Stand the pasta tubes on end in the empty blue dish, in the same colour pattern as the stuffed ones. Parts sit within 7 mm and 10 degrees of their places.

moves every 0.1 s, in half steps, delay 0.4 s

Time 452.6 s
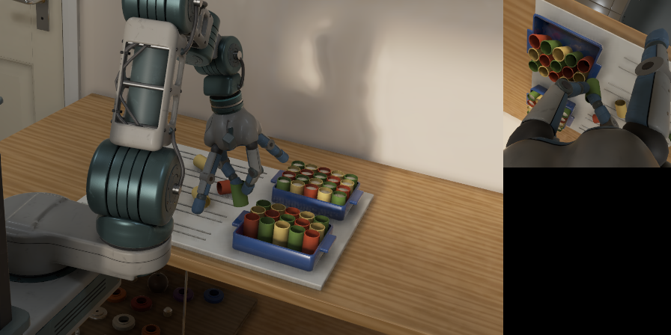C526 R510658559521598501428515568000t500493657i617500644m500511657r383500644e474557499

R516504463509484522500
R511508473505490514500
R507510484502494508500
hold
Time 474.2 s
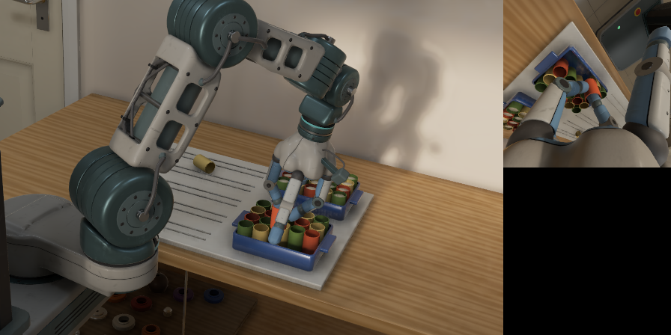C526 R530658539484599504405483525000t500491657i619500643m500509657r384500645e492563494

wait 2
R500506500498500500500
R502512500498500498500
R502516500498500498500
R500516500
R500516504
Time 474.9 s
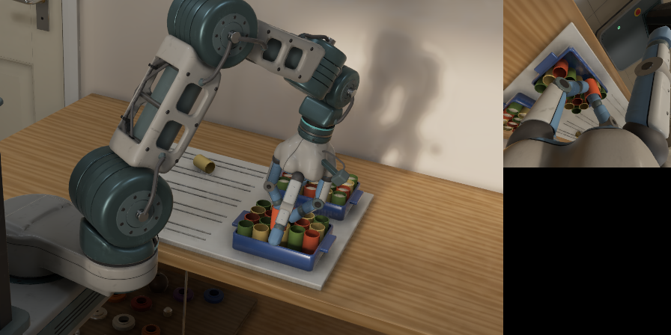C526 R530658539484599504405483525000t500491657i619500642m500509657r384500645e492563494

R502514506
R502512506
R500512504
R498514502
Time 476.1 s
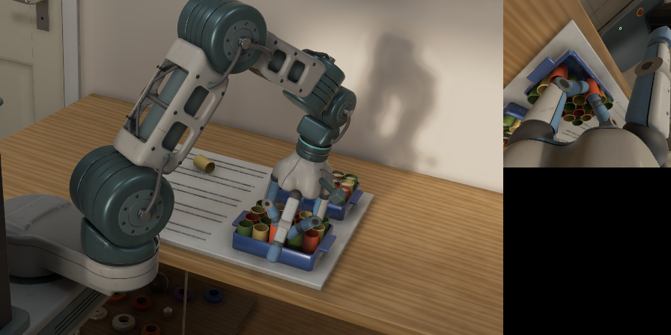C526 R530668540482598504405482525000t500491657i619500642m500509657r384500645e496566498

R502500498500500502500t500499500m500501500
R504496500502500504500t500496500m500503499
R504494500502500508500t500496500
R504494498m500503500
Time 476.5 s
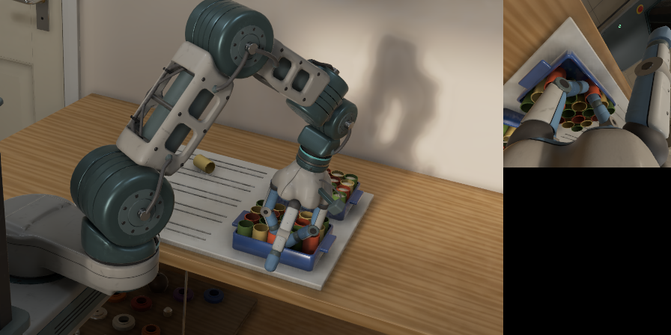C526 R530672540480598504405480525000t500491657i619500642m500510657r384500645e498568499

Rt500498500i502500498r496500497
Ri503500497m500502501r494500495
Rt500499500i504500497r494500495
R498498500i503500497r496500496
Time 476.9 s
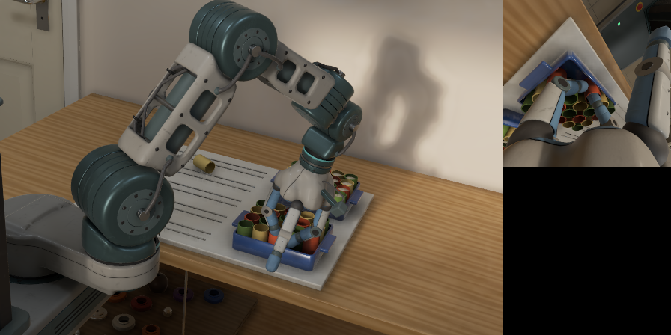C526 R530671540477597505406476525005t500488657i619500642m500512657r384500645e500568499

R498490500r497500497
R498478502i501500499
R496464508500502498500
R491456519500504496500t500493500m500506500
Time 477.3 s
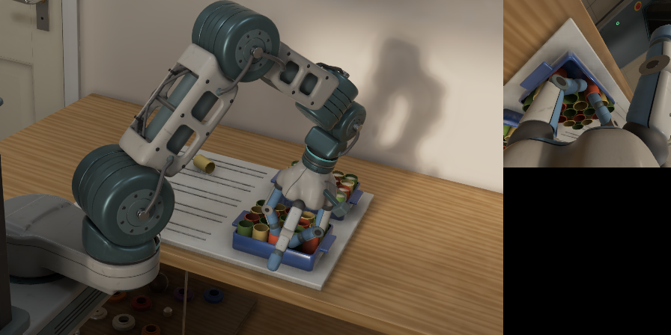C526 R531671540476597505406476525009t500486657i622500640m500514657r379500640e500568499

R478458541497506490500t500482500m500518500
R466466566495510484500t500481501m500520500
R455476587493514480500m500515500
R451486595493516478500t500494500
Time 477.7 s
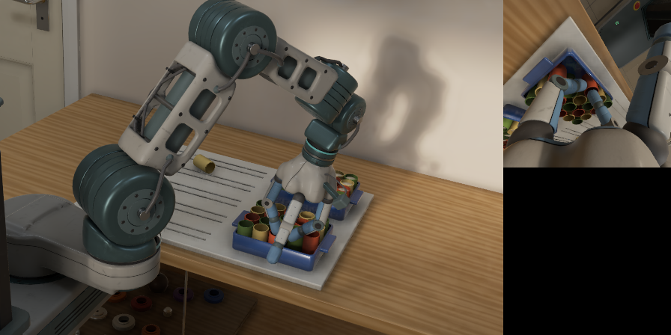C526 R530665541478597505406477526009t500486657i624500638m500514657r376500638e497565498

R451492599493514478500e465502556
R451496599491514480500
R449500599491514480500
R449504601491512480500
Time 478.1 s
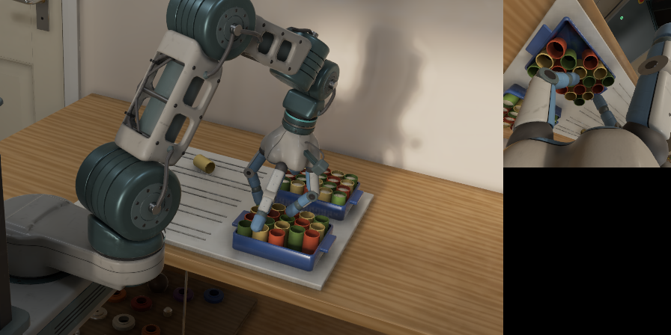C526 R522659556490599503407489535047t500467658i624500638m500533658r376500638e488561506

R449506599491512480500
R449510597491514480500
R451512599491514480500
R451512599489512483500
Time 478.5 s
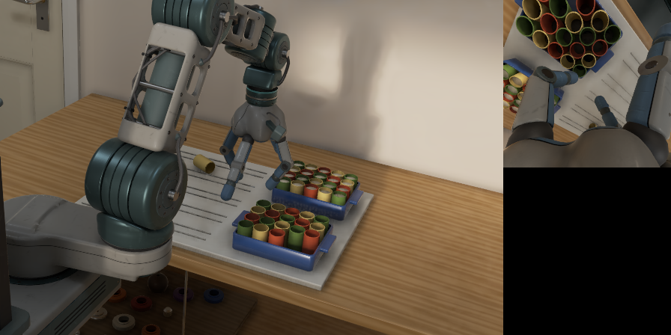C526 R512659577505600496411506545050t500465657i624500638m500534658r376500638e482564522

R451514599489512483500
R453516597489512483500
R457518588489512483500
R460518580491510484500
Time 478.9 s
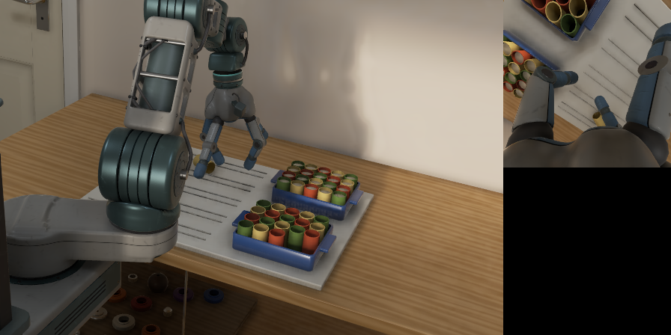C526 R502660599517598488418521553050t500465657i624500638m500534658r376500638e474570546

R468518566491508486500
R477518551493508488500
R484516535496504492500
R491514521
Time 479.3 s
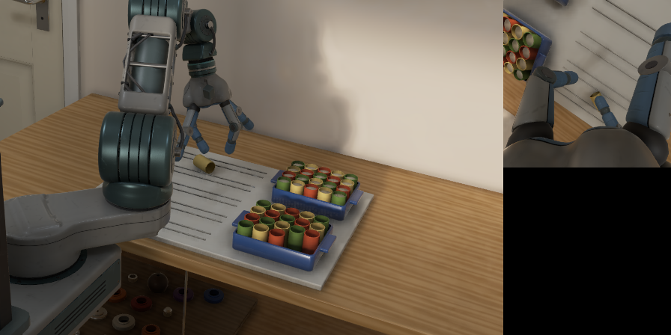C526 R492664618527594478426535558050t500465657i624500638m500534658r376500638e460581573

R498508508500500498500
hold
hold
hold
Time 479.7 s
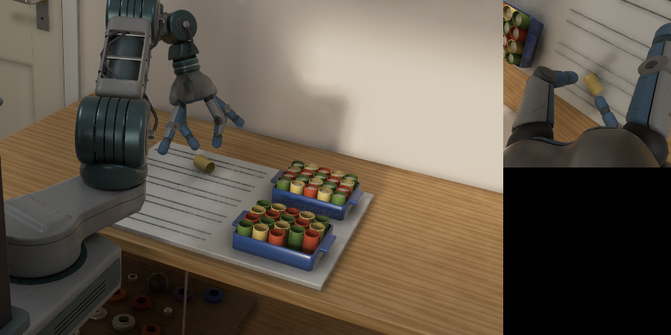C526 R487667628531591472431542559050t500465657i624500638m500534658r376500638e451588587

hold
hold
hold
R500514500
R502526500500498500500
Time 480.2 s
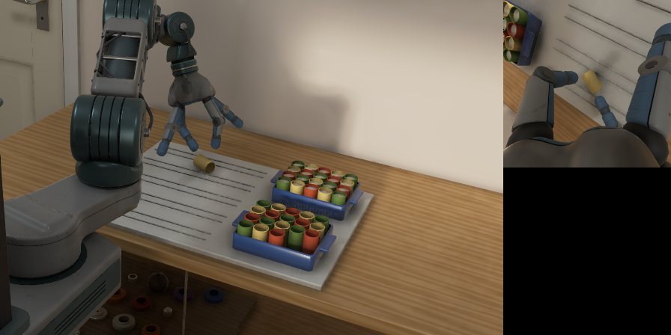C526 R487668629532591473431542560050t500465657i624500638m500534658r376500638e451588587

R504530498
R504526496
R506516492500500500500
R509506489e513506489
R511502489
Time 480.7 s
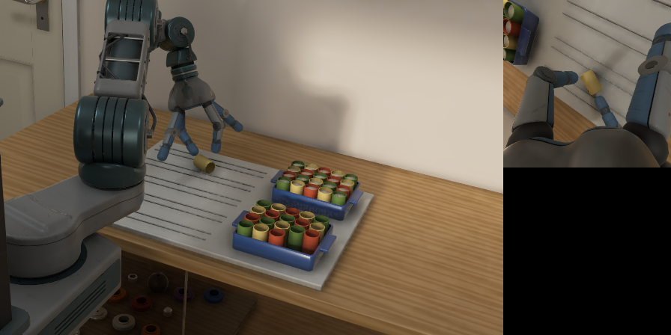C526 R488672629532591473431542559050t500465657i624500638m500534658r376500638e452590587

R509500489t500505500m500495500
R506498492
R500496494m500495500
R500496496t500505500m500495500
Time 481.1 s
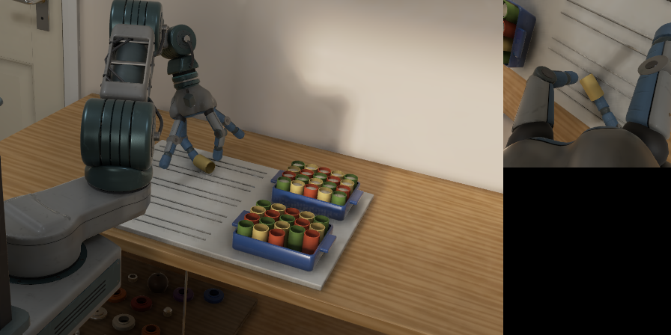C526 R489675627532591473431542559050t500465657i624500638m500534658r376500638e455591585

R498496498t500505500m500495500
R496496498t500505500m500495500
R496496498t500505500m500495500
R498496498t500505500m500495500
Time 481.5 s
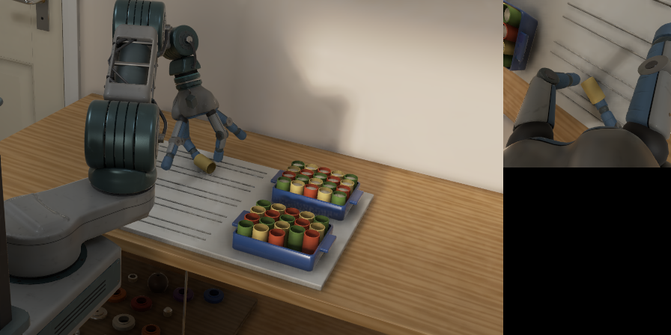C526 R490674625532591473431542559039t500471657i624500638m500529658r376500638e456590583

R498496498t500505500m500495500
R498496498t500505500m500494500
R498494496t500505500m500494500
Rt500505500m500494500
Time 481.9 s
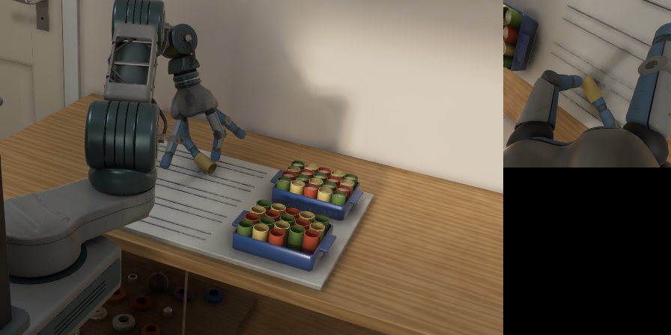C526 R489673625532591473431542559027t500477657i624500638m500523658r376500638e456589583

R500496500t500505500m500494500
R500496500t500505500m500494500
R500496500t500505500m500494500
R500496500t500505500m500494500
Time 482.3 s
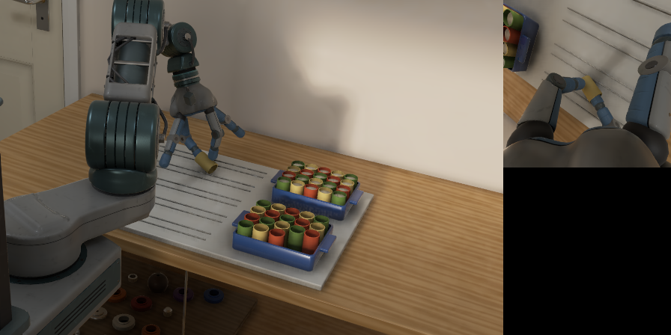C526 R489672624532591473431542559014t500483657i624500638m500517658r376500638e455589582

R500496500t500505500m500494500
R500494500t500502499m500496498
R500490500i498500502r503500503
R500482500t500504498i497500503m500494497r505500504
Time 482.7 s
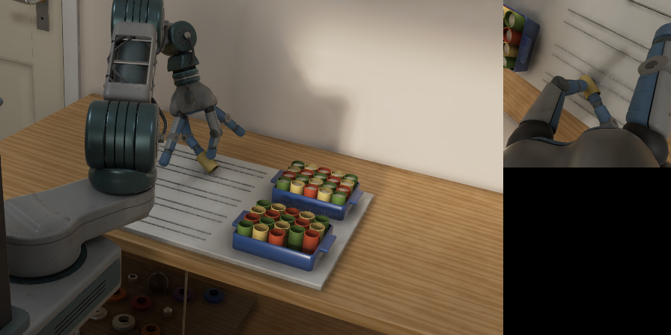C526 R489671624532591473431542559003t500489658i624500638m500511658r376500638e455588582

R502474498m500495498r506500505
R507468488502498502500i497500502
R516466471504496506500r503500503
R533470446509494510500i498500501
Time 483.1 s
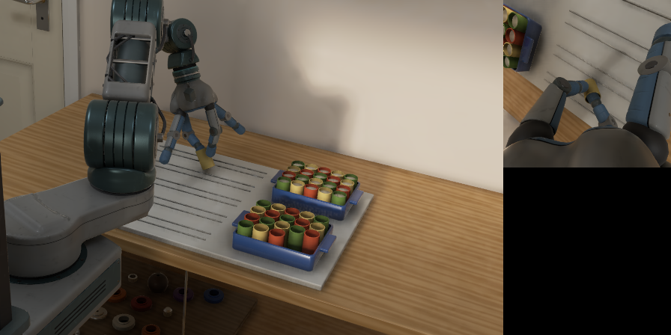C526 R489669624532591473431542559000t500490657i623500640m500509658r378500640e455587582

R544478425511492513500i496500503
R549482411511490515500i497500503r500500499e571458368
R551484405511490517500r498500498
R551486403511490517500
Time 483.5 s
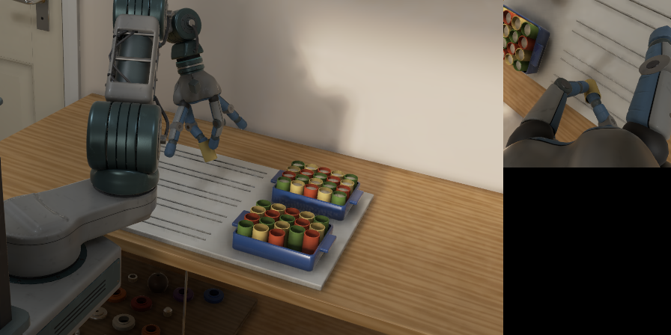C526 R493663619530593477428538558000t500491658i619500642m500509658r383500644e460580572

R551486403511490517500
R551488403511492517500i501500499
R553490403511492517500
R555490405509490518500
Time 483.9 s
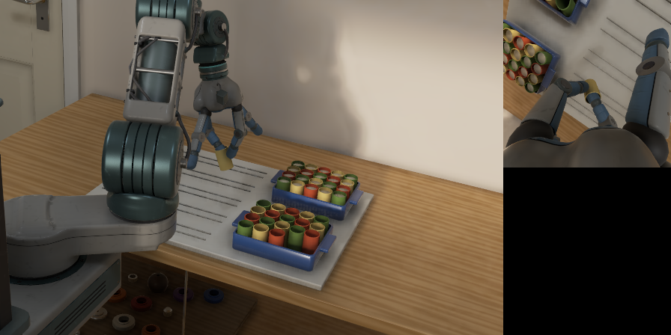C526 R503659599521597486420525555000t500491658i617500645m500509658r382500643e474570544

R555492405509490518500i499500501
R555494405509492516500
R555494403509492516500
R553494405507490518500i502500499
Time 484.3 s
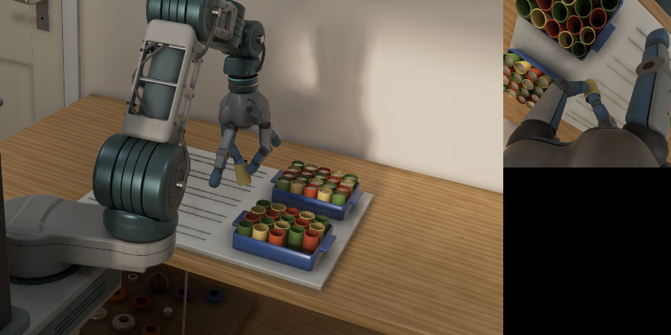C526 R514657578510599495414511550000t500491658i617500644m500509658r381500643e482564521

R553496407507490518500e529506436
R549500413507492516500e529510444
R544502421507494514500
R537504436505494512500
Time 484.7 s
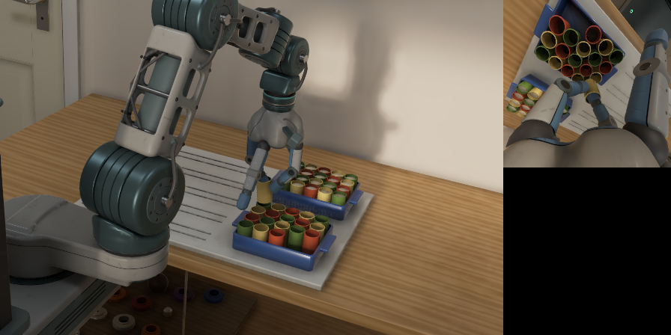C526 R525656558498600502410497544000t500491658i617500645m500509658r381500643e487561504

R529506448505496510500
R520506465502498506500
R513508477
R506506492
